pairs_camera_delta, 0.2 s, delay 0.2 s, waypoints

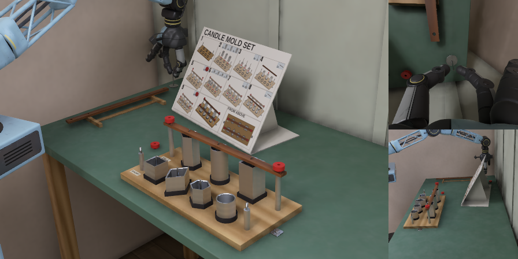R -81 -225 2012, -2 86 50, -60 -41 69, 13, tips 0 -20 176, 30 122 159, 0 17 178, -30 124 157. Base. Camera 719, -5 -90 -43

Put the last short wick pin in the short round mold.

position x=+0 y=-1 z=+0 rotation rx=+0.2 ry=+0.1 rz=+0.4 grip=-9 thumb thumb_x=+0 thumb_y=+6 thumb_z=+0 index index_x=+0 index_y=+3 index_z=-2 middle middle_x=+0 middle_y=-5 middle_z=+0 ring ring_x=+0 ring_y=+0 ring_z=+0 | base forward=+0 left=+0 turn_left=-0.1
